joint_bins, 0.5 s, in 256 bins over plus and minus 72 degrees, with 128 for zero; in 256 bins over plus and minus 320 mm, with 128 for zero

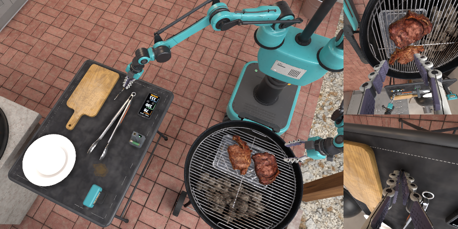R joints 50 75 119 2 62 -43, 581 -824 723, 32 -34 -88, 18 94 -30, 7. L joints 2 40 123 28 86 -82, 656 83 882, 9 -46 -88, 98 19 0, 60. Torso joints 73. Camera 1162 -276 2059, -36 -16 -92, -41 91 0

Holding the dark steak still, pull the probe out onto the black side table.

128 128 128 128 128 128 54 128 128 128 128 128 128 132 128
